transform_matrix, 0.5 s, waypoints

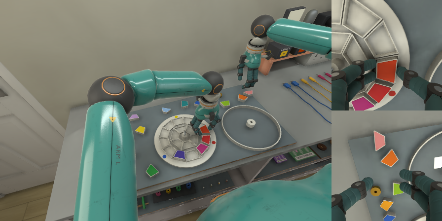R 546 -377 120, 1 1 -100, -97 23 0, 42, tips 0 -31 146, 12 28 147, -12 28 147. L 436 -118 45, -1 0 -100, -11 -99 0, 31, tips 0 24 146, 12 -24 147, -12 -25 146. Base. Camera 117 127 591, 65 -19 -73, -37 -93 -9
right matrix: -0.228 -0.974 0.005 0.546 -0.973 0.228 0.011 -0.377 -0.012 -0.003 -1.000 0.120; gripper: 0.042; thumb: 0.000 -0.031 0.146; index: 0.012 0.028 0.147; middle: -0.012 0.028 0.147
left matrix: 0.994 -0.113 -0.009 0.436 -0.113 -0.994 0.004 -0.118 -0.009 -0.003 -1.000 0.045; gripper: 0.031; thumb: 0.000 0.024 0.146; index: 0.012 -0.024 0.147; middle: -0.012 -0.025 0.146
base: 0.000 0.000 0.000

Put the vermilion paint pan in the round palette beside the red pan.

right matrix: -0.228 -0.974 0.006 0.546 -0.974 0.228 0.011 -0.387 -0.012 -0.003 -1.000 0.108; gripper: 0.035; thumb: 0.000 -0.025 0.145; index: 0.012 0.025 0.146; middle: -0.012 0.025 0.146
left matrix: 0.995 -0.104 -0.005 0.436 -0.104 -0.995 0.005 -0.116 -0.006 -0.005 -1.000 0.058; gripper: 0.034; thumb: 0.000 0.025 0.146; index: 0.012 -0.026 0.147; middle: -0.012 -0.026 0.146
